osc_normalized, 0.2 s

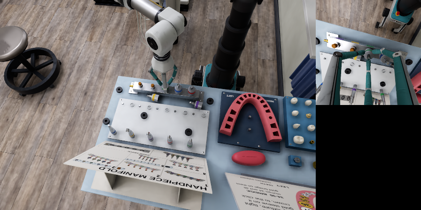R 421 -288 58, 0 0 -100, 24 97 0, 25, tips 0 -18 198, 17 10 199, -17 10 199. Base. Camera 905 -146 868, -42 -17 -89, -22 97 -8

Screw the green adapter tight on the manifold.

[-0.004, 0.007, 0.000, 0.011, -0.001, -0.702, 0.88, 0.000, 0.000, 0.000, 0.000, 0.000, 0.000, 0.000, 0.000, 0.000, 0.000, 0.000, 0.000]
